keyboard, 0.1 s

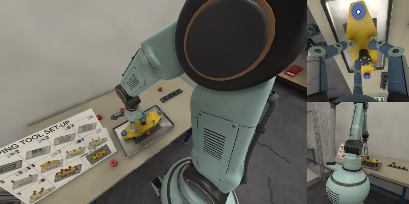R -99 539 301, -2 100 0, 8 0 100, 52, tips 0 -34 146, 29 17 146, -29 17 147. Base. Camera 694, 0 77 64, 100 0 0

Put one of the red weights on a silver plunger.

> a13 r3 w18 q3
